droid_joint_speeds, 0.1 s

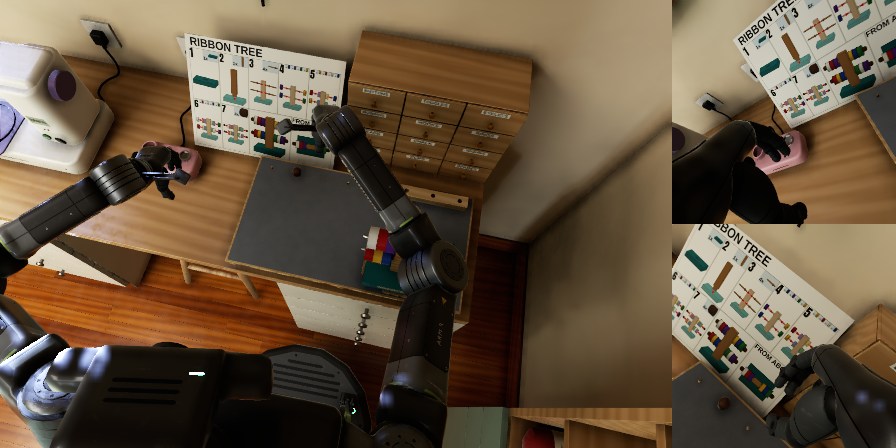R joints 69 10 -55 70 42 -73 39, 626 11 206, -3 16 -99, 98 21 1, 30, tips 15 24 124, 23 70 126, 6 69 125, -10 40 66, -22 39 60. L joints 60 66 -60 117 48 -77 61, 476 319 186, 0 0 -100, -98 -21 0, 58, tips 15 -10 124, 24 -83 125, 6 -83 126, -10 -40 66, -21 -39 59. Torso joints 319. Base. Camera 77 -132 1059, 38 7 -92, 18 -98 0

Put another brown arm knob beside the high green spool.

[-0.02, -0.62, -0.40, -0.72, -0.59, 0.07, 0.32, 0.69, 0.000, 0.000, 0.000, 0.000, 0.000, 0.000, 0.000, 0.000, 0.000, 0.000, 0.000, 0.000, 0.000, 0.000, 0.000, 0.00, 0.00, 0.00, 0.00, 0.00, -0.01, 0.00, 0.40, 0.000, 0.000, 0.000, 0.000, 0.000, 0.000, 0.000, 0.000, 0.000, 0.000, 0.000, 0.000, 0.000, 0.000, 0.000, 0.000, 0.000, 0.000, 0.00]
